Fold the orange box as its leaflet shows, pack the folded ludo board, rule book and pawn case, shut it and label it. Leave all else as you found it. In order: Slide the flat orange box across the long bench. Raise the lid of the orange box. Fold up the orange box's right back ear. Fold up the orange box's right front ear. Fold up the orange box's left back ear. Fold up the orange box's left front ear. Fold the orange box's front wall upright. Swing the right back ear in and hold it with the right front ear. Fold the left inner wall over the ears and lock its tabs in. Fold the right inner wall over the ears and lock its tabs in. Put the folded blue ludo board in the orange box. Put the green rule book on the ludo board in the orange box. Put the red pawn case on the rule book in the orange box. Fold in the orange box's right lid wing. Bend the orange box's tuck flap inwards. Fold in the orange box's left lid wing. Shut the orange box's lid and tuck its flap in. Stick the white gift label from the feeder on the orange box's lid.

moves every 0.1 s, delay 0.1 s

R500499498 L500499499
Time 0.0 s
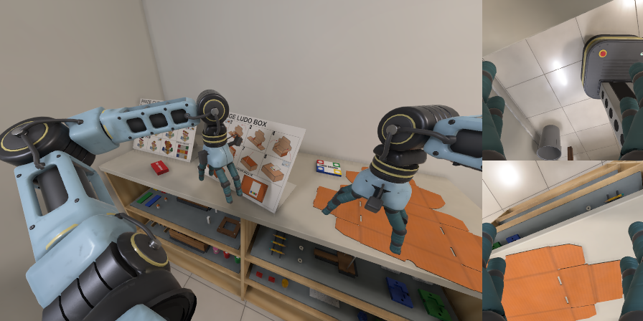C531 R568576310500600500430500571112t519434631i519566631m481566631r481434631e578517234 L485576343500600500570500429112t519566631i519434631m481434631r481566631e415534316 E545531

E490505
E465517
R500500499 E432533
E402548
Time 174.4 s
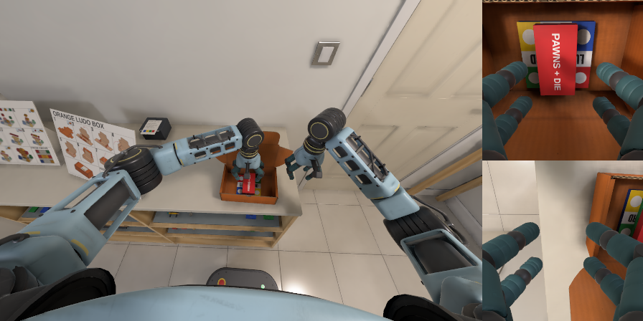C552 R554619333496600505400496495035t519474631i519525631m481525631r481475631e600589272 L505631339502600501401502513049t519532631i519466631m481466631r481534631e433576304 E504552

R507485519511473510500t500499501i500502501m500501501r500499501 L464448504503510496500t500496500i500507499m500507499r500493499
R508485519511473510500 L464449510504513495500i500505500m500504500r500495500
R507487519511473509500i500504501m500504501 L465450515505516494500i500506499m500506499r500494499
R506488518511473509500t500499500i500502500 L467450520507520492500i500502500m500502500r500498500
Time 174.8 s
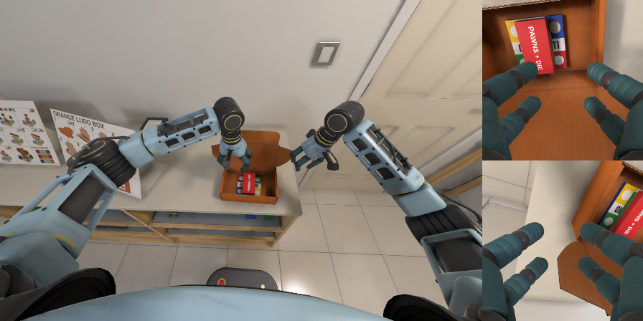C551 R556614340481597513408487463034t519475631i519525631m481524631r481476631e605585271 L493613341508600505403506525038t519527631i519473631m481473631r481527631e420570304 E504552

R504489517511474509500 L471453525509527489500t500496499i500506499m500506499r500494499
R502490516511474509500 L476457528511532487500t500499500i500500501m500500501r500500501
R501491514511473509500 L483465527512536485500t500501500i500499500m500499500
R500493513512473509500 L491473525513538484500
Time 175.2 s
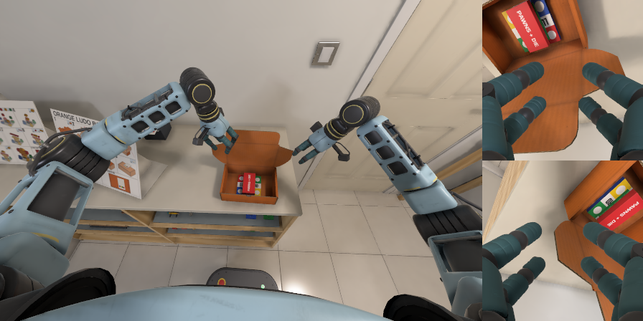C551 R558611347466592517426485434036t519474631i519526631m481526631r481475631e606584271 L485597350524597511418514556032t519525631i519476631m481476631r481524631e411565301 E504552

R499494511512473510500 L497482521514540484500r500501500
R498495510511473510500 L501488517515540483500
R497496509511473509500 L503492513515540483500
R495497508511474509500 L504495510515539483500
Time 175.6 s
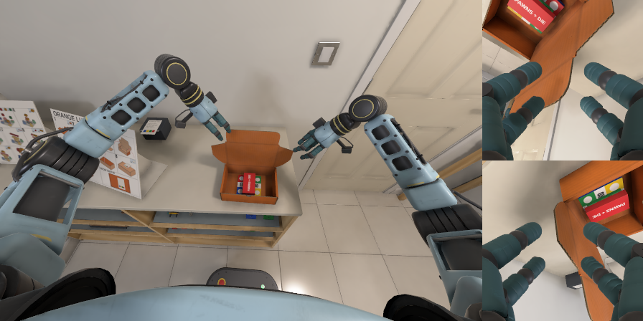C551 R557609351450585515453488412036t519474631i519526631m481526631r481475631e604584273 L484591358547588508456515589036t519526631i519474631m481474631r481526631e409567299 E504552

R495498506511474509500 L503497507515539483500
R495499504511475509500 L502498505514537484500
R496499502508482506500 L502498502510527488500
R498499500 L501499500
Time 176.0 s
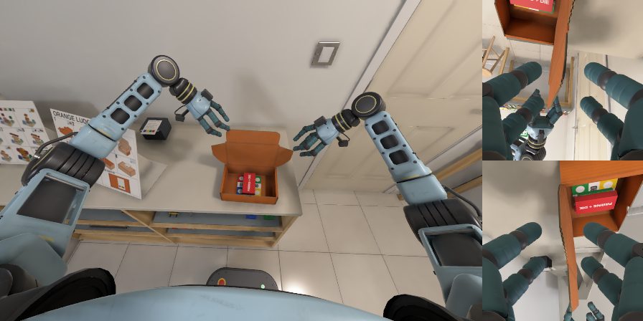C552 R555608353438578508483496402036t519474631i519526631m481526631r481475631e601584275 L486590360564576496502504600036t519526631i519474631m481474631r481526631e412570300 E504552

hold
hold
hold
R500499499500500500500
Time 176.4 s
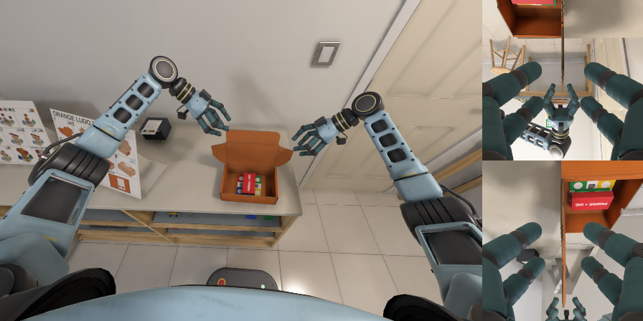C552 R555608353436577506488498401036t519474631i519526631m481526631r481475631e601584276 L486590360567574493509501600036t519526631i519474631m481474631r481526631e412571300 E504552

hold
hold
R490511498500503500500t500505500i500495500m500495500r500506500 L509510498t500496500i500504500m500504500r500495500e504501502
R480522498500505500500 L519521497
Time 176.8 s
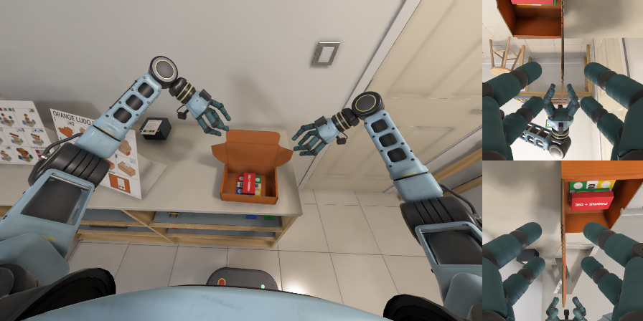C552 R555608353436577506488498401035t519474631i519526631m481526631r481475631e601584276 L486590360567574493509501600036t519526631i519474631m481474631r481526631e412571300 E504552

R475528499t500505500i500495500m500495500r500506500 L524528496499500500500t500496500i500504500m500504500r500495500
R476527501t500506500i500495500m500495500r500506500 L523526497t500496500i500504500m500504500r500495500
R484518501500501500500t500505500i500495500m500495500r500506500 L516517497500499500500t500496500i500504500m500504500r500495500
R492509500t500506500i500495500m500495500r500506500 L507509498t500496500i500504500m500504500r500495500
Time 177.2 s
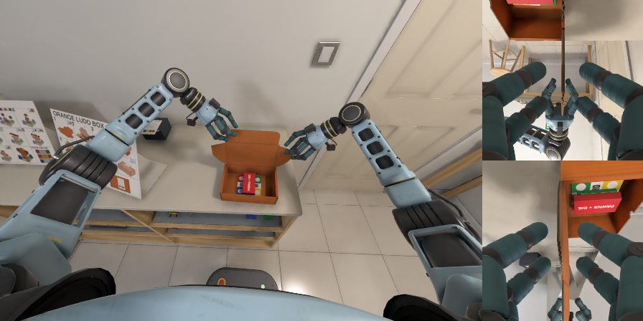C552 R547617354437577509484498401022t519482631i519519631m481520631r481482631e598589275 L494598360567574493509502600025t519521631i519479631m481479631r481519631e416574300 E504552

Rt500506500i500495500m500495500r500506500 Lt500496500i500504500m500504500r500495500
R499500498t500506500i500495500m500495500r500506500 L500500498t500496501i500504501m500504501r500495500
Rt500506500i500495500m500495500r500506500 Lt500496501i500504501m500504501r500495500
Rt500506500i500495500m500495500r500506500 L500500498501500500500t500495500i500505500m500504500r500495500
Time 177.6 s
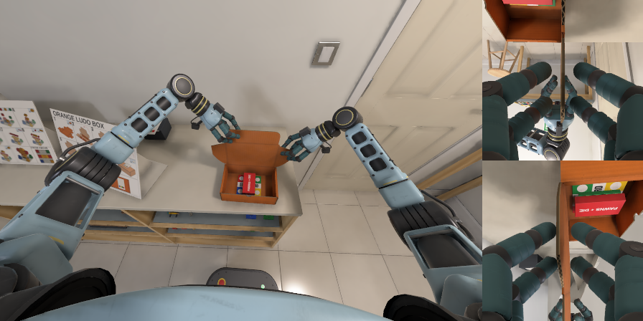C551 R546618354437577509483498401009t519489631i519514631m481514631r481489631e598589275 L495600359567574493508501600016t519516631i519484631m481484631r481514631e416574300 E504552

Rt500502500i500495500m500495500r500506500 L500500496508500499500t500494500i500506500m500506500r500495500
Rt500499500i500495500m500495500 L499500493515500499500t500494500i500506500m500506500r500495500
Ri500495500m500500499 L498500491521500498500t500495500i500506500m500505500r500495500
Rt500502499i500499499m500498499 L498501489523500498500t500494500i500506500m500506500r500495500
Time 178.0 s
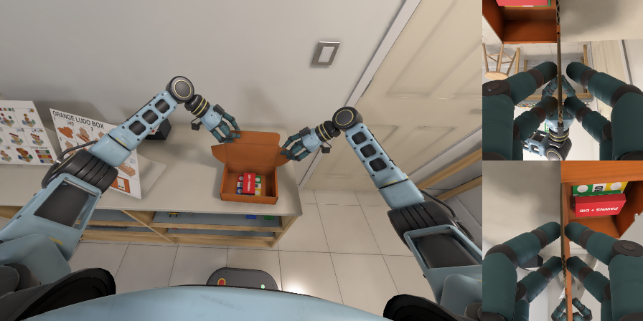C552 R546618354437577509483498401002t519491632i519509631m481510632r481494632e598589275 L495600358567574502508490599003t519509631i519489632m481490631r481508631e411576297 E504552

Rt500510496i500488494m500486494r500514493 L499502489524501498500i500501499m500506499r500499499
Rt500518492i500478487m500475487r500525485 L499503490524501498500t500495497i500511495m500508496r500489495
Rt500521488i500471481m500468480r500530479 L499504491523501498500t500488492i500523487m500518489r500476486
Ri500471481 L499505491523500498500t500482488i500533479m500526482r500466477
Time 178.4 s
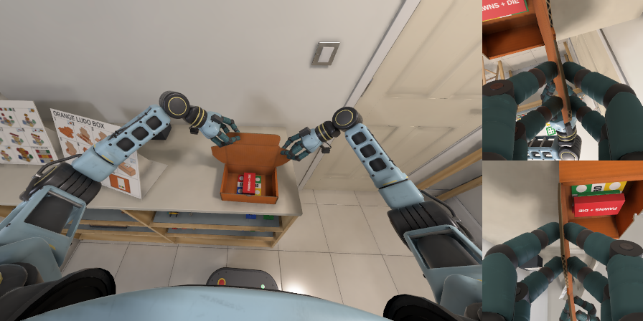C551 R546618354437577509484498401000t519493631i519507631m481510631r481496631e598589275 L495600356569570519508466594000t519505631i519489632m481494631r481510632e405579292 E504552

L499506491523500498500m500524484r500466477
L499506492524500498500
L499507492524501499500t500484490i500531480r500467479
L499508493524501499500
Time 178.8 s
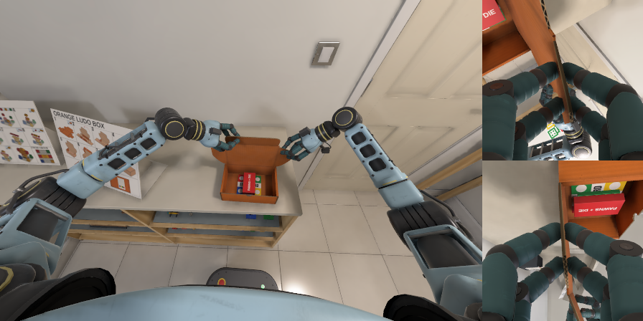C551 R546618354437577509484498401000t519494630i519507630m481509631r481497631e597589275 L494601354571558540506439579000t519504630i519491631m481496629r481509632e397582283 E504552

L499509493524501499500
L499510494524500499500
L498511494524500499500
L499511495524500499500
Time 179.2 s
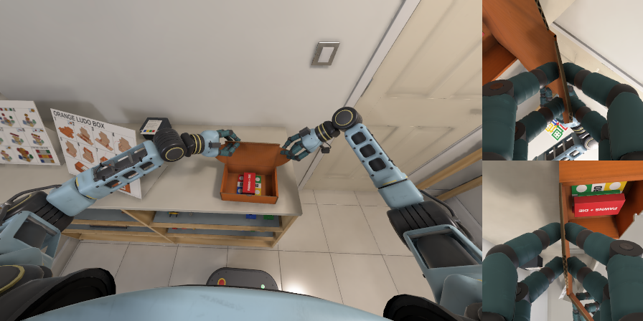C551 R546619354437577509484498401000t519494630i519507630m481509631r481496631e597589276 L494603352572543554505419559000t519504630i519491631m481496629r481509632e393585276 E504552

L499512495524500499500
L499512496524500499500
L499513497524500499500
L499513498524500499500i500530481m500522486r500467478
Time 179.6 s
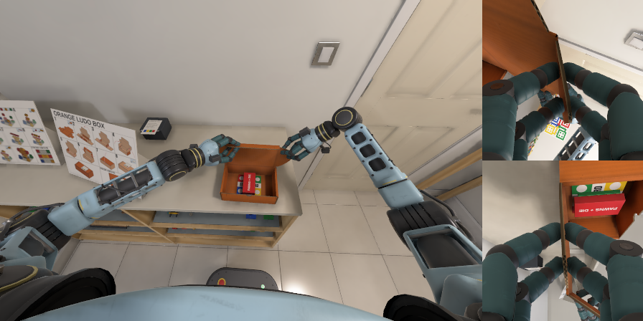C551 R546619354437577509483498401000t519494630i519507630m481509631r481496631e597589276 L494605351573524564502406533000t519505630i519492631m481496629r481509632e394593267 E504552

L500513499523499499500
L500513500523499499500
L500513500523499499500
L500513500522499499500
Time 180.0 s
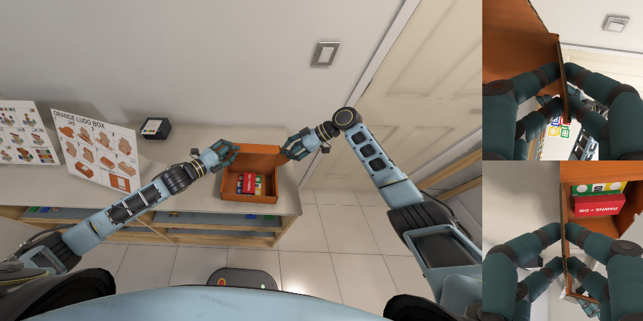C551 R546619354437577509483498401000t519494630i519507631m481509631r481496631e597589276 L494608350574504567500400506000t519505630i519492631m481496629r481509632e400603259 E504552

L500511500516499499500
hold
Rt500518490m500469479 Li500528482r500467478
hold
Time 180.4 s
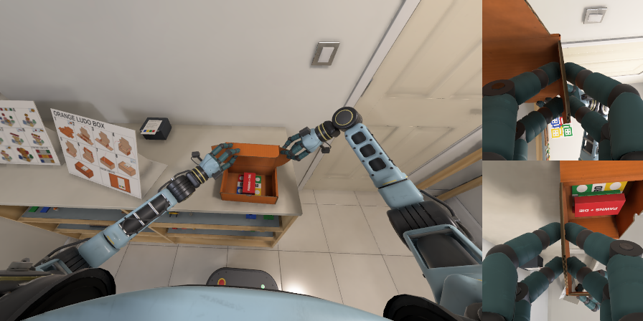C551 R546619354437577509483498401000t519494630i519507630m481509631r481496631e597589276 L494609350574491567498401488000t519506630i519493630m481496629r481508631e404607255 E504552

hold
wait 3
R499498500
hold
hold
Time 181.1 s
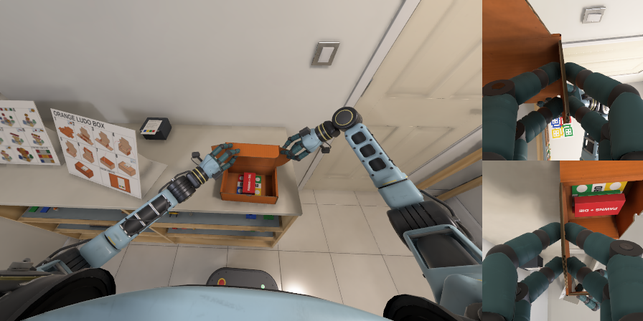C551 R546618354437577509483498401000t519494630i519507630m481509631r481496631e597589276 L494609350573490567498401487000t519506630i519493630m481496629r481508631e404607255 E504552

hold
L500499501489499501500t500486493i500521488m500518490r500474485
L500494501480499502500t500495498i500508497m500506497r500491496
L498491500473500503500t500501500i500499500m500499500r500501500
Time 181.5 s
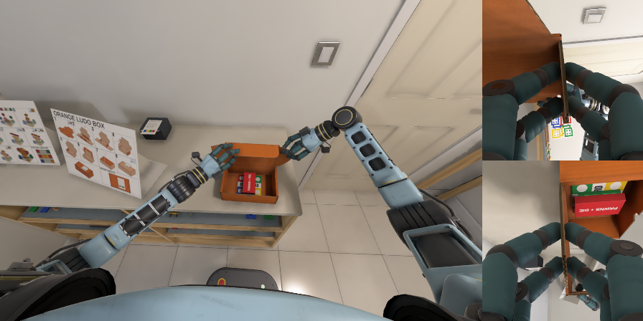C551 R546618355437577509483498401000t519494630i519507630m481509631r481496631e597589276 L494609350573495568499400493000t519506630i519493631m481495630r481508631e401605257 E504552

L496489499471500503500t500503500i500497500m500497500r500503500
L493488498470499503500t500505500i500496500m500495500r500505500
L491486496471499503500t500518500i500483499m500482500r500516498
L487483494471500503500i500485500m500483501r500516498
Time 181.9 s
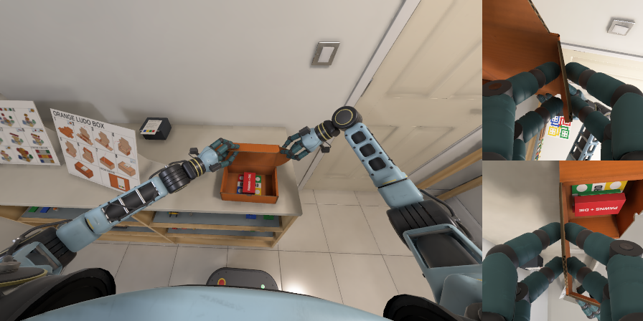C551 R546618354437577509484498401000t519494630i519507630m481509631r481496631e597589275 L493606350573520566502404527006t519511630i519488631m481491630r481515632e392590267 E504552

L483480494471500503500t500511501i500489500r500514498
L479479495471500503500r500504500
L474480498471500503500r500499500
L466486507472500503500r500497501
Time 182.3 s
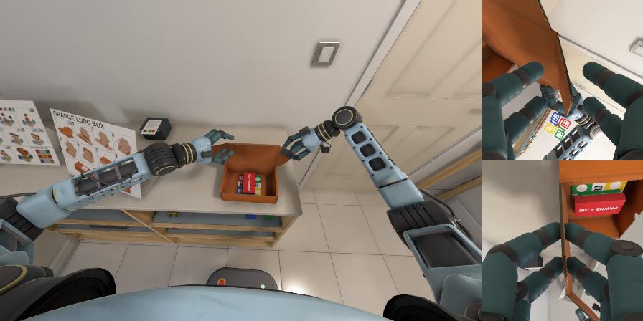C551 R546618354437577509483498401000t519494630i519507630m481509631r481496631e597589275 L487600348571543555505418558033t519525631i519475631m481476631r481528630e385573273 E504552

L459494516473500503500
L460502522473501502500
L467507522472501502500r500499500
L477509520471500502500
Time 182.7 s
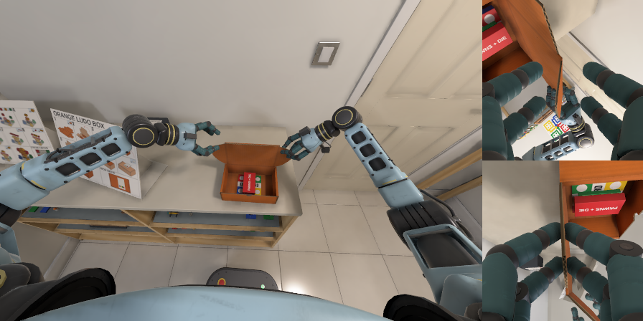C551 R546618354437577509483498401000t519494630i519507630m481509631r481496631e597589275 L474600353569561538507442581034t519525631i519475631m481476631r481526631e385568276 E504552

L485510518471500503500
L492511516472500504500
L496513513472500504500
L501515510472499504500
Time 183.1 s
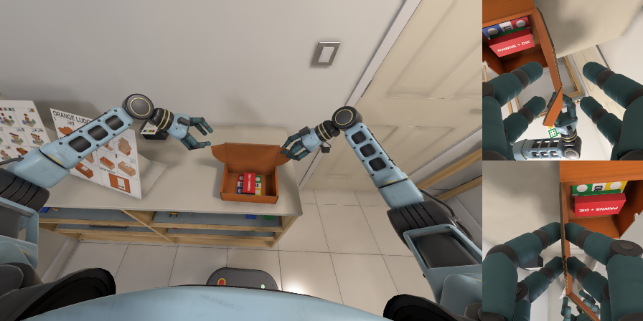C552 R546618354437577509483498401000t519494630i519507630m481509631r481496631e598589275 L468604359567573514509473596034t519525631i519475631m481476631r481525631e394569287 E504552

L504517506473499504500
L504513503481500503500e527497522
L502506500491500502500e515498512
L500501499e506497506
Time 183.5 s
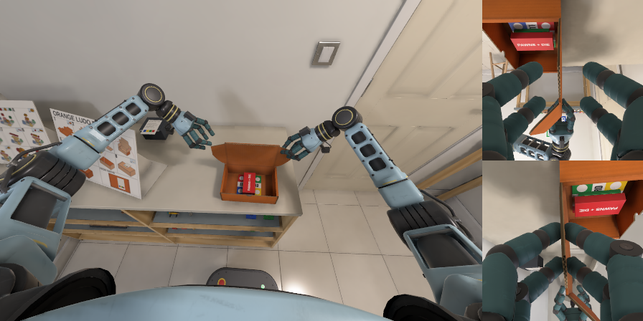C552 R546618354437577509483498401000t519494630i519507630m481509631r481496631e597589275 L469609361565576492510502600034t519525631i519475631m481476631r481525631e403569295 E504552

hold
hold
Rm500468478r500528480
L504504498501502500500t500494500i500505500m500504500r500495500
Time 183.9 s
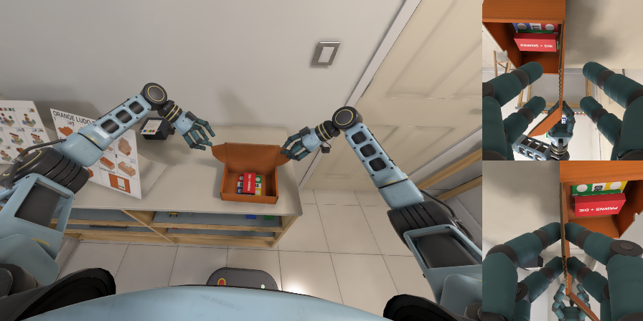C551 R546618354437577509483498401000t519494630i519507630m481509631r481496631e598589275 L469609362564576492510502600034t519525631i519475631m481476631r481525631e404569295 E504552

L511512497503505500500
L517520495504506500500t500494500i500505500m500504500r500495500
L520525495t500494500i500505500m500504500r500495500
L518521496502502500500t500494500i500505500m500504500r500495500
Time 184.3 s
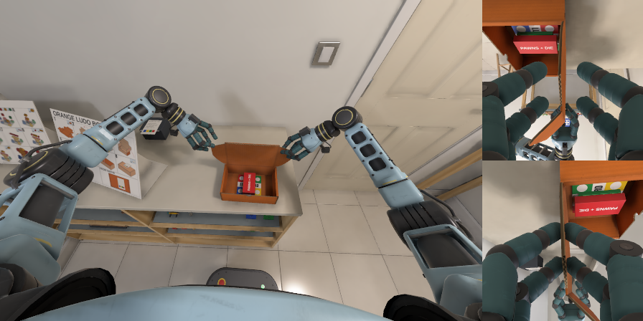C552 R546618354437577509483498401000t519494630i519507630m481509631r481496631e597589275 L473614361563577491515500599022t519519631i519480631m481479631r481520631e406572296 E504552

L511513497t500494500i500505500m500504500r500495500
Lt500494500i500505500m500504500r500495500
Lt500494500i500505500m500504500r500495500
Lt500494499i500505500m500504500r500495500
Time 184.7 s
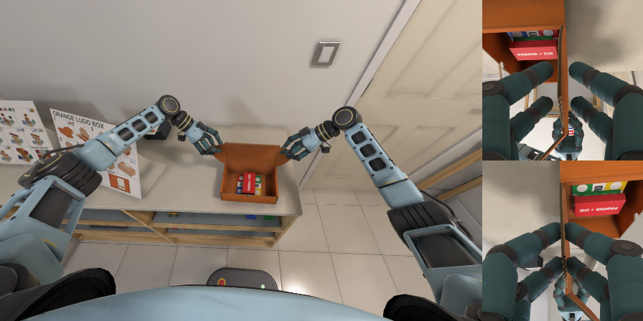C552 R546618354437577509483498401000t519494630i519507630m481509631r481496631e597589275 L477619360563577491516498599009t519511631i519486631m481484631r481515631e407573296 E504552

Lt500494499i500505500m500504500r500495500
R500500497500504500500 L500499498500496500500t500496500i500505500m500504500r500495500
R499500495501511500500 L500500495500489500500t500501500i500502500m500504500r500495500
R497500492503517500500 L499500492500482500500t500501500i500500499m500504501r500495500
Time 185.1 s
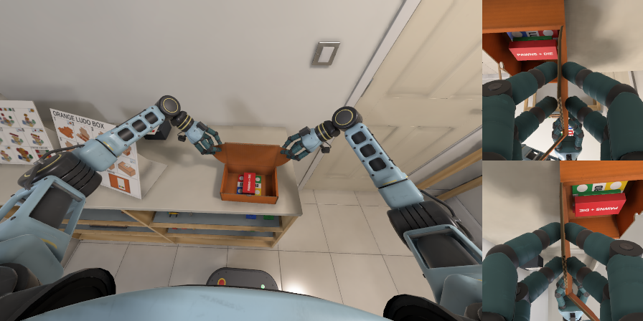C552 R546618354437577511481498402000t519494630i519507630m481509631r481496631e598590273 L477619360564577493513499599000t519506631i519490632m481489631r481509631e406573295 E504552

R496499490503520500500 L499500490500478499500m500504501r500498500
R496499490503521500500 L500500490500477499500i500499500m500502500r500501500
R496500491502521500500 L501500490500477499500t500492496i500512495m500511494r500488494
R495500492501521500500 L502500491500477499500t500484492i500523489m500522487r500477487e482494486
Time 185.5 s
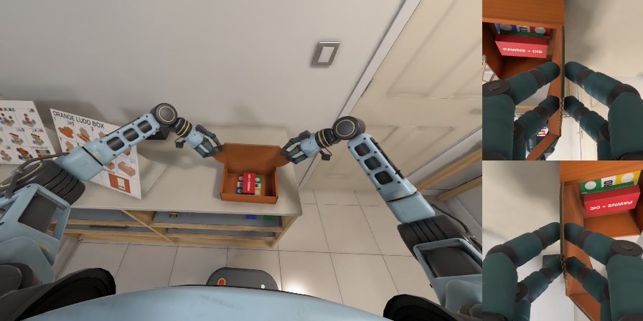C551 R545618352442577528459501409000t519494630i519507630m481509631r481496631e603593265 L477619358564577509488498599002t519508632i519490631m481491632r481508631e398574289 E504552

R495500493501521501500 L503500491500477499500t500479487i500529482m500530480r500470480
R495499493500522501500 L503500490500477499500t500479488i500527483r500472481
R494499493500522501500 L504500490500477499500i500526484r500473482
R494500493500522501500 L505500491500477499500t500480489
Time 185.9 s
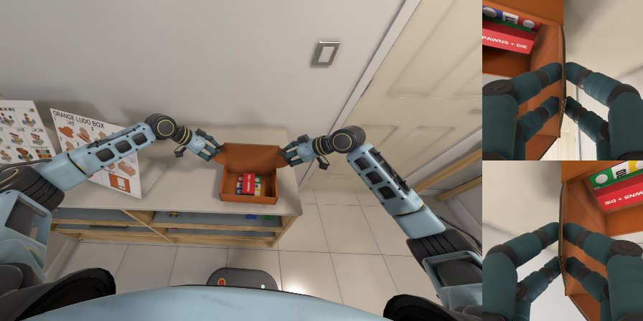C551 R544618350451576542437502422000t519494630i519506630m481508631r481496631e605595260 L477619356559576526461498592000t519506630i519494630m481492631r481505630e392571284 E504552

R493500493500521501500 L506500492500477499500
R493500494500521501500 L506500492500477499500
R492500495500521501500 L507500493500477499500
R492500496501522501500 L507500493500477499500
